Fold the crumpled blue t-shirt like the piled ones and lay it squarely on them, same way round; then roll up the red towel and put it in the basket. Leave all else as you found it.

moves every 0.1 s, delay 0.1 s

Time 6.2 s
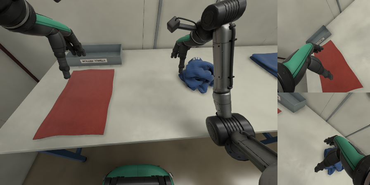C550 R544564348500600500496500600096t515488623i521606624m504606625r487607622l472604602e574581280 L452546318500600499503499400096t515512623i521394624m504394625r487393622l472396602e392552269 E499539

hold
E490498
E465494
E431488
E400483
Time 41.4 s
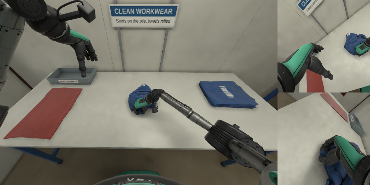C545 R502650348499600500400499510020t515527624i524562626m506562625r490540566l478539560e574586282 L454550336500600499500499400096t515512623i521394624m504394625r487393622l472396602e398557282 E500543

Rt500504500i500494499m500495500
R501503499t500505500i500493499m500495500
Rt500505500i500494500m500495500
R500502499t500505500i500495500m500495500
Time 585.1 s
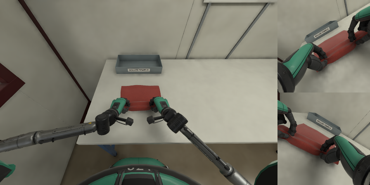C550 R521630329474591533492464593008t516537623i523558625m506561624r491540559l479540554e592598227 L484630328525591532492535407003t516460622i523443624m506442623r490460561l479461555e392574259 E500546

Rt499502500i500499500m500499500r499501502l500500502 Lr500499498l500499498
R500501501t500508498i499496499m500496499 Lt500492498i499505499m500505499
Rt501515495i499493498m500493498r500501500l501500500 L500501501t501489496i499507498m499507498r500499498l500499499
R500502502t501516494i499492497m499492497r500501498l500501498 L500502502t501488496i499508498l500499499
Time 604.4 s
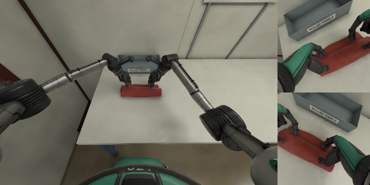C550 R521621367473590465495535594037t515521624i524573625m506573625r490540566l479539559e571582284 L484621366527590466495466406037t515480624i523427625m506427625r490459566l479461559e417559292 E500546

R500498494508499500500e513508488 L500499492508501500500
R500498493508500500500 L500498493508501500500
R500498493509500500500 L500498493509501499500
R500498493509499501500 L500498492509500499500
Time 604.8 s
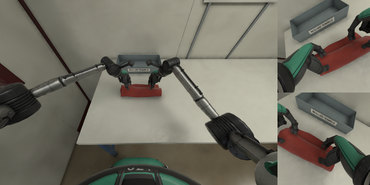C550 R521620364473593476494523597037t515521624i524573625m506573625r490540566l479539559e576586279 L484620363526594477495478403037t515480624i523427625m506427625r490459566l479461559e411560289 E500546

R500499493508499501500 L500499492508500500500
R500499494508499500500 L500498493508501500500
R500499494508500500500 L500498493508501500500
R500499493508500500500 L500499493508500500500
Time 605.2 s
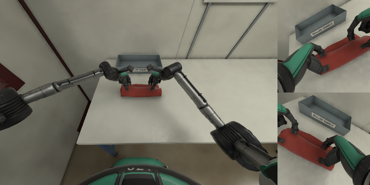C550 R521619362473596489493510599037t515521624i524573625m506573625r490540566l479539559e580589273 L484619360527596489494491401037t515480624i523427625m506427625r490459566l479461559e406561285 E500546

R500499493508500500500 L500500493508500500500
R500500494509499500500 L500501492508500500500
R500501494509499499500 L500501492509501500500e492502492
R500501493508500499500 L500501493509501500500
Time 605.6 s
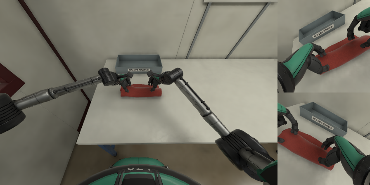C550 R521619360473596501492497600037t515521624i524573625m506573625r490540566l479539559e584592266 L484619358527596501493503400037t515480624i523427625m506427625r490459566l479461559e402562281 E500546

R499501493508500500500 L500501493508500500500
R500502494508500500500 L500501493508500501500
R501502494508500499500 L501501492508500501500
R500501493509500499500 L500501492508500500500
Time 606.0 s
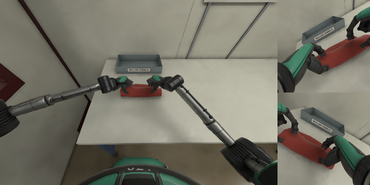C550 R521620357474596512492485599037t515521624i524573625m506573625r490540566l479539559e586594260 L484620355526596513493516402037t515480624i523427625m506427625r490459566l479461559e399564277 E500546

R499501493509500500500 L500502493509500500500
R500501494508500500500 L500502493509501501500
R500501495507499499500 L500501493508501501500
R500501495507499499500 L500501494506500500500
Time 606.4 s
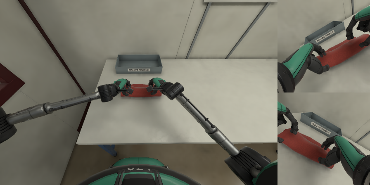C550 R521620355474593525492473596037t515521624i524573625m506573625r490540566l479539559e588596254 L484620353525593525492528404037t515480624i523427625m506427625r490459566l479461559e397567273 E500546

R499501496505500500500 L500501496505500500500
R500501497503500500500 L500500497
R500501498502500500500 L500500499502500500500
hold
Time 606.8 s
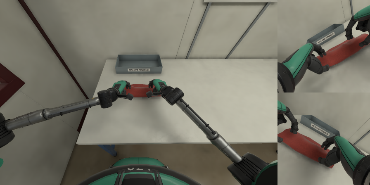C550 R521620354475591531491466593037t515521624i524573625m506573625r490540566l479539559e588597250 L484620351525591532492535407037t515480624i523427625m506427625r490459566l479461559e397569271 E500546

hold
hold
L500500499
R500499498 L500500497 B502500500
R500499494 L501500494 B505500500
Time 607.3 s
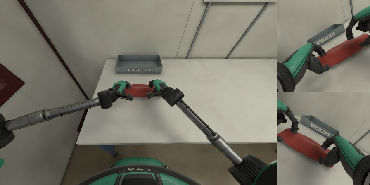C550 R521621353475591532491465593037t515521624i524573625m506573625r490540566l479539559e588598249 L484620351525591533492536407037t515480624i523427625m506427625r490459566l479461559e397570270 E500546

R501500491 L501500491 B509501500
R501501490 L501501490e497498497 B511501500
R500501490 L500501489 B512501500
R500500489 L500500489 B512501500
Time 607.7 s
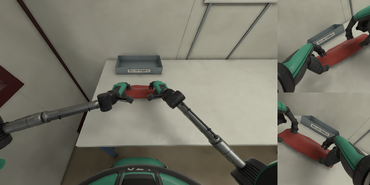C550 R521621350475591532491465593037t515521624i524573625m506573625r490540566l479539559e589598246 L484621347525591533492536407037t515480624i523427625m506427625r490459566l479461559e396570269 E500546

R501500490 L501500490 B510501500
R501499493 L500499494 B507500500
L500499496
hold
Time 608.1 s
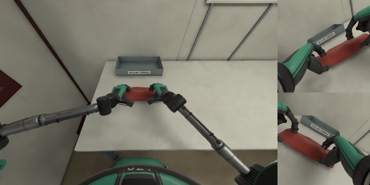C550 R521621346475591532491465593037t515521624i524573625m506573625r490540566l479539559e591598243 L485621343525591533492536407037t515480624i523427625m506427625r490459566l479461559e395570267 E500546

hold
L500500499
hold
hold
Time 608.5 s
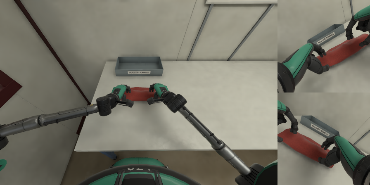C550 R521621346475591532491465593037t515521624i524573625m506573625r490540566l479539559e591598243 L485621343525591533492536407037t515480624i523427625m506427625r490459566l479461559e395570268 E500546

R500500500
hold
hold
R500501500t500498500i500502500m500502500 L500501501t500502500i500498500m500498500
R500503500 L500503502
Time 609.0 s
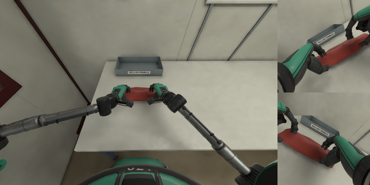C550 R521621346475591532491465593037t515521624i524573625m506573625r490540566l479539559e591598243 L485621343525591533492536407037t515480624i523427625m506427625r490459566l479461559e395570267 E500546

R500506499 L501506502t500501500
R500507499 L501507502499500500500
R501508499 L500508503
R501509500 L500509504
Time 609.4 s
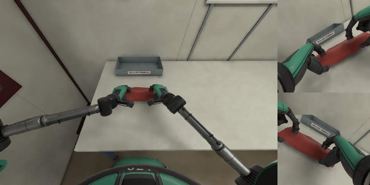C550 R521623346474591532491465593041t515519624i524575625m506574625r490540566l479539559e590598242 L485623344525591532492535407041t515481624i523425625m506425625r490459566l479461559e395571268 E500546

R500510501 L501510503
R500510501 L500510502
R500510501 L500509501
R500508501 L500508501
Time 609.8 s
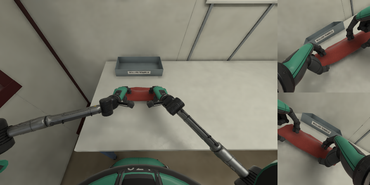C550 R522627346475591532491465593041t515519624i524575625m506575625r490540566l479539559e589599241 L485627345525591532492535407041t515481624i523425625m506425625r490459566l479461559e397573268 E500546

R500506501 L500505501
R500504500 L500504501
R500503500
Ri500499500 Lm500501500
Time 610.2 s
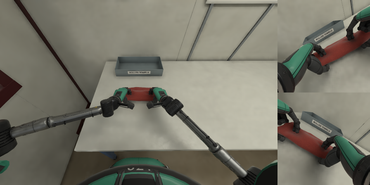C550 R521630347475591532491464593041t515519624i524575625m506575625r490540566l479539559e589599241 L485630346525591532492535407041t515481624i523425625m506425625r490459566l479461559e398574268 E500546

Lm500501501
hold
Rt500503500i500498500m500498500 Lt500498500i500503500m500503500
R500502501500500500500t500508500i500493500m500492500 L499502501501500499500t500492500i500508500m500508500
R500502503502500501500t500512500i500489500m500489500 L499502502502500499500t500489500i500512500m500512500
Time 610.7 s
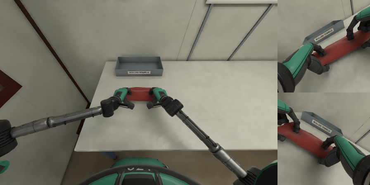C550 R521630347475591533491464593039t515520624i524574625m506574625r490540566l479539559e589599241 L485630346525591533492536407039t515480624i524427625m506426625r490459566l479461559e398574268 E500546

R500502503503500501500t500502500i500499500m500499500 L500502503503500500500t500495499i500502499m500503499
R501503502503500500500t501511498i499494499m500494498r500500498l500500498 L500502503504500500500t501487497i499506498m499508497r500500497l500499498
R501503502503501500500t502519494i498490497m499490496r500500497l501500497 L500501503504500499500t502479494i499510497m499511496l501500497
R501502503504501500500t502522493i498488497m499488497r500500497 L500500503504499499500t502480494r500500497l501499497
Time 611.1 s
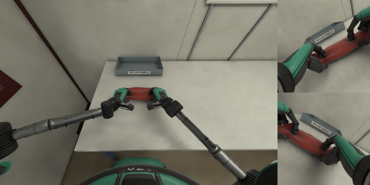C550 R521630348474589537492460591021t516531623i524567625m507568624r490540565l478539558e588600240 L485630347526589537492541409016t516467622i523436624m506435624r490459564l478461558e398575267 E500546

R500502503504500500500r500500497l501501497 L500501503504499500500t501488496m500507498r500500497l501499498
R500502502504500500500i499492498m500491497r500500497 L499501503504500500500t501490496i499506499m500507498l500500498
R501502502503500500500m500491497r500500497l500500498 L499500503503500500500t501491497r500500497l500500498
R501502502i500491498m499490497r500500497l500500498 L499500502502500500500t501492498m500506499l500500498
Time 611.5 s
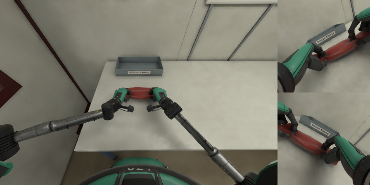C550 R521630349474586543492454588011t516538622i523563624m507564624r490540561l479540555e586601238 L485630348526587543493546411004t516459621i523441624m506440623r491459561l479460555e399577266 E500546

Rt501513496l500500498 Lt500495499i500504500m500504500r499500497l500499498
Rm499490497r500501497l500501498 L500501501501500500500t500498500i500503500m500503500l500499498
Rt501512496 Lt499499500i500502500m500502500r500499498l500499498
Rt501510497m500492497l500501499 Lt499500500
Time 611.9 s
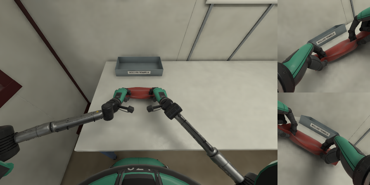C550 R521630349473586543492453588010t516538622i524563625m506564625r490541558l479540552e586601238 L485630349526586544493547412004t516461623i523442625m506441624r490460558l478459552e399577265 E500546

R501502501500500500500i499492498m500491497r500501499l500501499 Lt499499500r500499500l500500501
R501502502t501515494i498490497m500489496 L500501502t500492497i499505498m499505498r500499501
Rt501516494m499489496r499502499l500501499 Lt501484494i499509497m499509497
R500502502 L500500502t501483493m499509496r500499499l500500499
R500502502i499490497 L500501502
R501502503 L500501503t501483493i498509497m500509496l500499498
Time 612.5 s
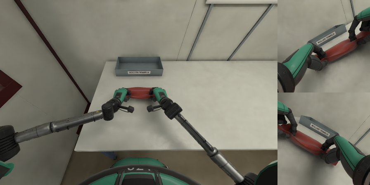C550 R521630350473586544492453588009t516538622i523562625m506563625r490543556l478542551e586601238 L485630349526586544493548412003t516460622i523443625m506442624r490458558l478459553e399578265 E500546

Rt502516494m500489496 Lr499499499
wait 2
Ri499489496 Lt501482493m499509496
Rm499489495
Li499510496
Rt501517494
hold
